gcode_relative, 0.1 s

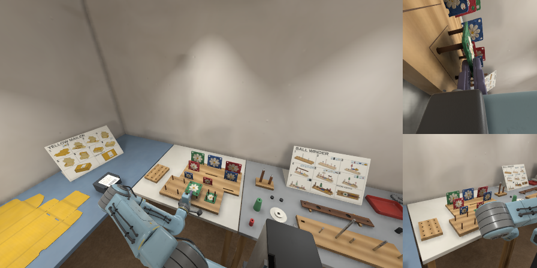R 220 -397 65, 0 -100 0, 0 0 100, 6. Base. Camera -29 100 817, 30 -82 -50, -94 -34 0

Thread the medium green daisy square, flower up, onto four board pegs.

G91 G1 X0.0 Y0.1 Z-2.2 A0.0 B0.0 C0.0 S0.0
